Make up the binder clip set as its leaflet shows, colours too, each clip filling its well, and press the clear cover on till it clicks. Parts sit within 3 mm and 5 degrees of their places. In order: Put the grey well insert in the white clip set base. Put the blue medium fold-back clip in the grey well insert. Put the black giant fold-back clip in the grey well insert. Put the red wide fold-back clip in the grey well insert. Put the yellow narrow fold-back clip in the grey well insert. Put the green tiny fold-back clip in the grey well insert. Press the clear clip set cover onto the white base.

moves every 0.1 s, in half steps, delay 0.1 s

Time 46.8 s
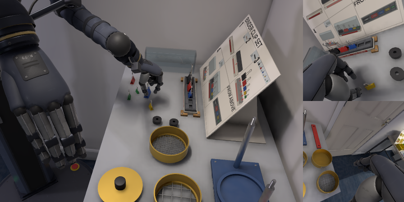C539 R468581327500600500561500421096t515488623i521606624m504606625r487607622l472604602e386538302 L507646438500600500408500462009t515470625i515436625m506456575r490460566l479461559e428588488

L504526491
L504526493
L501522494
L501512496500498500500
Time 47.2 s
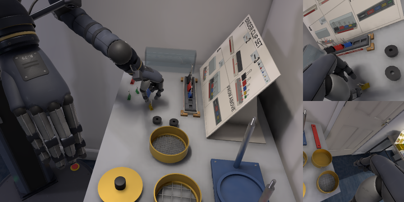C539 R468581327500600500561500421096t515488623i521606624m504606625r487607622l472604602e386538302 L507652437500600500408500461009t515470625i515436625m506456575r490460566l479461559e428590485

hold
hold
hold
Lt500494500i500504501
hold
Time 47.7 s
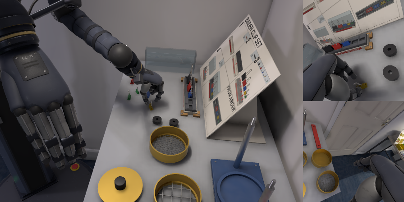C539 R468581327500600500561500421096t515488623i521606624m504606625r487607622l472604602e386538302 L508653436500600500408500460009t515470625i515436625m506456575r490460566l479461559e428591484

Lt500494500i501505500
Lt500495500i501507500
Lt500495500i501507500
Lt500495500i501507500
